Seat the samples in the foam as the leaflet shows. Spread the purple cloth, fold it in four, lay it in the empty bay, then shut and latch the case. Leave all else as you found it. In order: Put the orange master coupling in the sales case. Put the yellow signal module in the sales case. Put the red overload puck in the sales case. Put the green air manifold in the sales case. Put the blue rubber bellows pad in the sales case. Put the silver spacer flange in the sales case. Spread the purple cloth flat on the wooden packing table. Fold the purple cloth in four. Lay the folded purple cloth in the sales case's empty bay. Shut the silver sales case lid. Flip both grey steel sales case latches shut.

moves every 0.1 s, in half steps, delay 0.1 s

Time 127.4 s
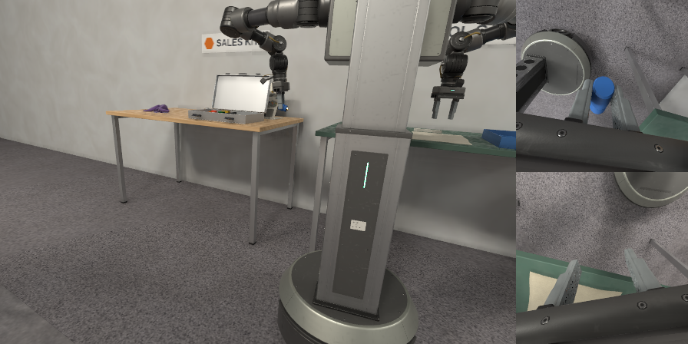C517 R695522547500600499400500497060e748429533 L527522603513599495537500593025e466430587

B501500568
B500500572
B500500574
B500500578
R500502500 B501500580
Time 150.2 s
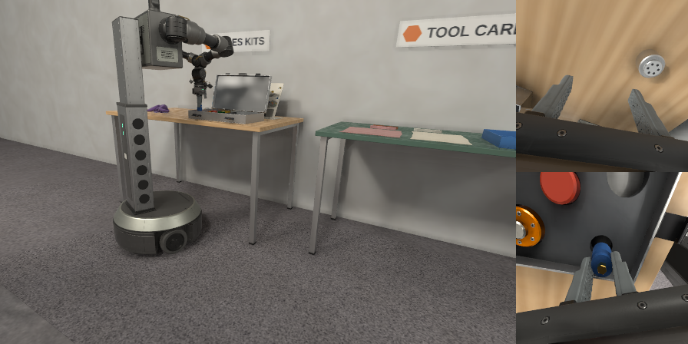C517 R399533747500600500492500400025e446438719 L390522848511599496525501597076e325430838

L524506596504470517500e608500475
L520504585504474514500e609502465
L515500556503484508500e576506472
L508502521e533506487
hold
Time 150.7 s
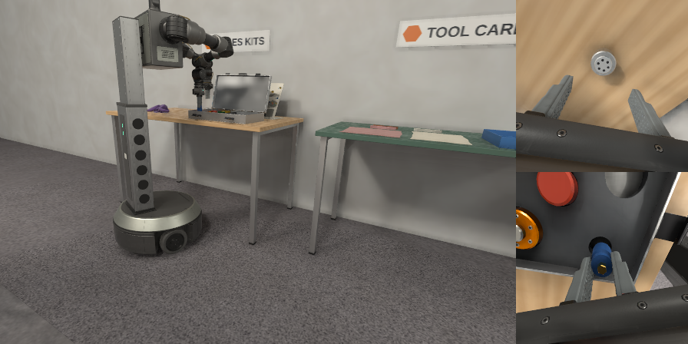C517 R400534747500600500492500400025e446438719 L394522868500600498503502600076e350431832

L500500500503500500500
hold
L503502500
hold
R501506501
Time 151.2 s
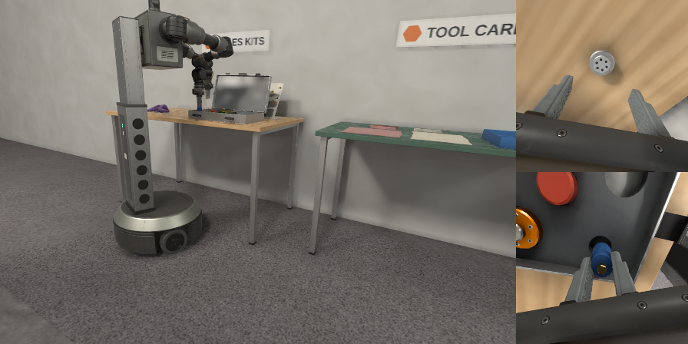C517 R399534747500600500492500400025e446439719 L395522868500600500503500600076e350431831

R501510501
R503512500
R503512500
R503514500
R501514501
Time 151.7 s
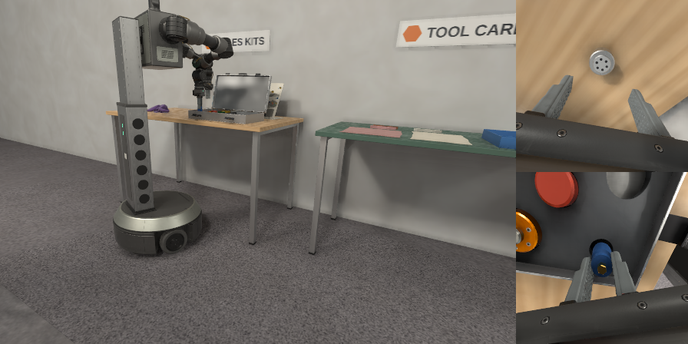C517 R400536747500600500492500400025e446440719 L395522868500600500503500600076e350431831

R500514500
R500512500
R500512500
R500512500
R499514499
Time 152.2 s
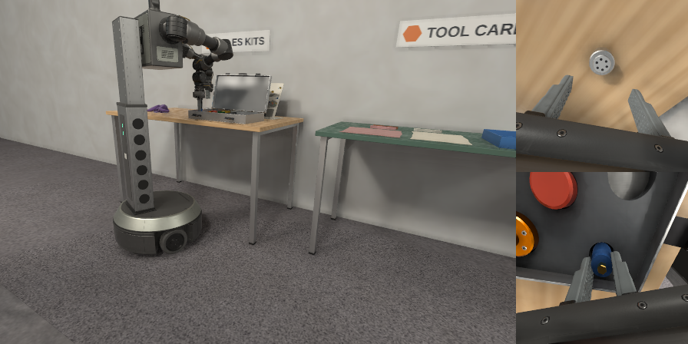C517 R400539747500600500492500400025e446442719 L395522868500600500503500600076e350431831

R499514499
R500514500
R501512499
R501512499
R501514499
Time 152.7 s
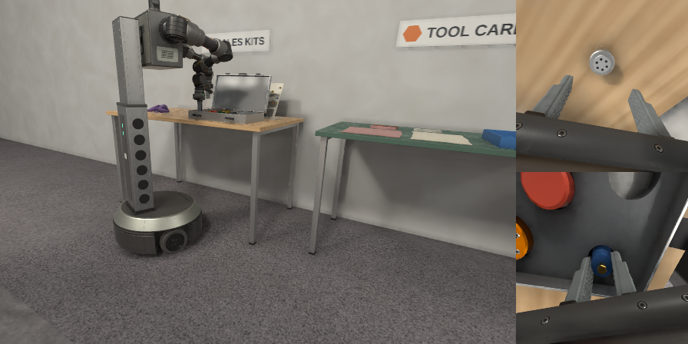C517 R400542747500600500492500400025e445445718 L395522868500600500503500600076e350431831

R500514500
R500502500
hold
hold
hold
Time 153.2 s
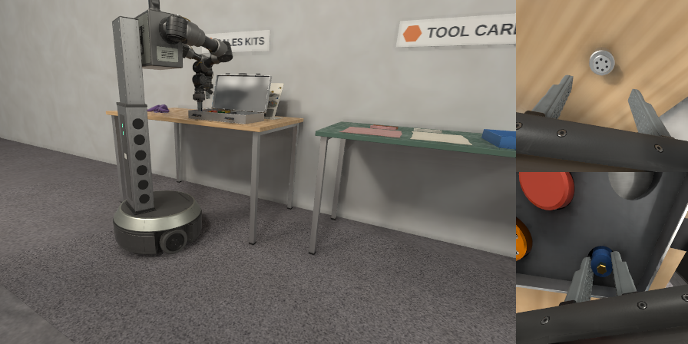C517 R400543747500600500492500400025e445445718 L395523868500600500503500600076e350431831

hold
hold
R500502500500500500518
hold
hold
hold
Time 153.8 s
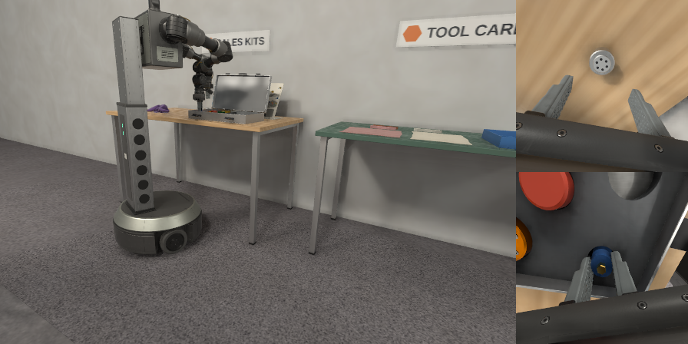C517 R400542747500600500492500400032e445445718 L395522868500600500503500600076e350431831

hold
hold
R500484500
R500446500
R504420496
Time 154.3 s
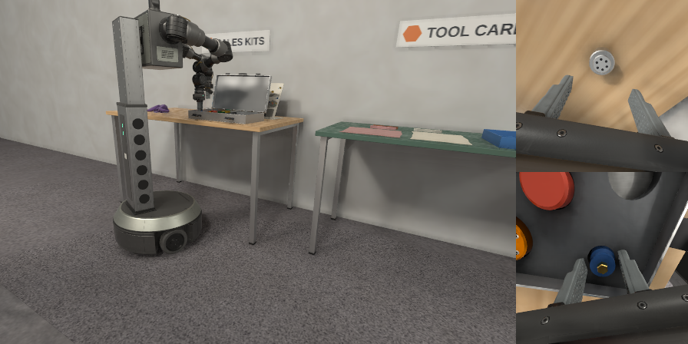C517 R400541747500600500492500400043e445444718 L395522868500600500503500600076e350431831

R512416487500504500500
R528430471500510500500e536430478
R551458452500516500500e549436463
R566480435499520501500e564454447 L500510500
R574490426499524501500e575480431 L499528501
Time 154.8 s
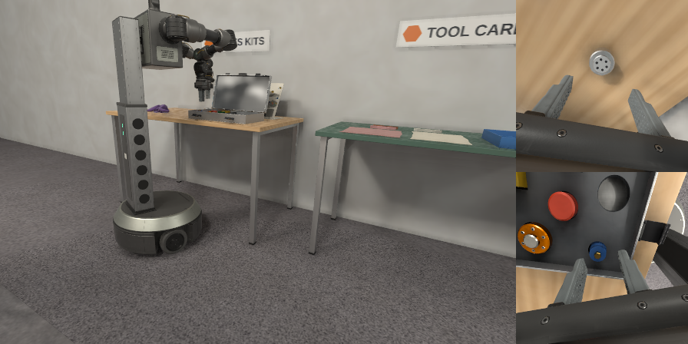C517 R406522741501600501486501401043e453428714 L394522868500600500503500600076e351431831

R579494423500524500500e575488422 L497540500
R578498422500524500500 L496548502
R578496425500526500500 L497536503
R578496422499526501500 L497522500
R576494423499524501500
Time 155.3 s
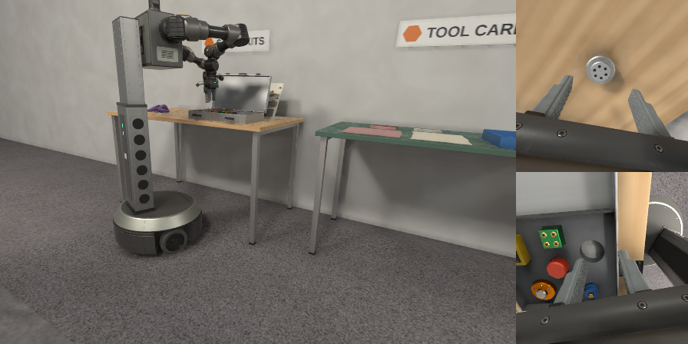C517 R427520721500600501463501407043e473424692 L394532869500600499503501600076e352437830

R576496423500524500500
R579496423499524499500e541484391
R578496425499524499500e533484388
R577496426500526500500e527490377
R578496422500526500500e519492370
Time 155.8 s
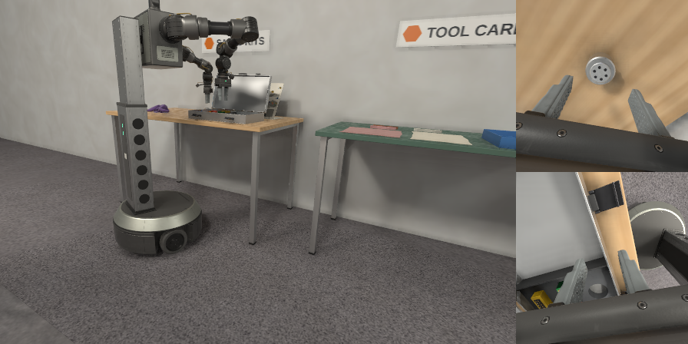C517 R447518701500600501443500418043e485422662 L394532869500600500503500600076e352437830

R563496436500520500500e510490396
R533498466
hold
hold
hold
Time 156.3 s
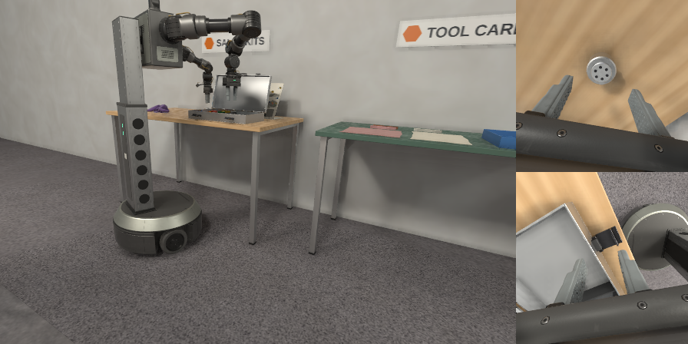C517 R460517688500600501432501426043e488421641 L394532868500600500503500600076e352438830

hold
hold
L501498496
hold
hold
